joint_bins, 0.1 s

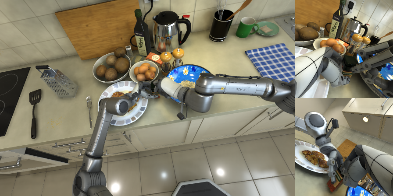R joints 75 30 -60 100 -156 46 -124, 655 178 97, 46 41 -78, 55 56 62, 0, tips 23 48 87, 19 50 134, 7 47 80, -11 43 72. L joints 34 51 -19 91 -98 51 -138, 682 183 46, 2 -81 -59, -100 -6 5, 38, tips 14 -24 134, 25 -77 136, 7 -79 136, -11 -76 131. Torso joints 655. Camera 251 191 708, 52 5 -86, -12 -98 -13

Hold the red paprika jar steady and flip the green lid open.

131 129 128 125 132 126 127 1 128 128 128 127 129 128 128 128 128 128 128 128 128 128 128 127 130 129 125 57 129 125 128 128 129 128 128 128 128 128 128 128 128
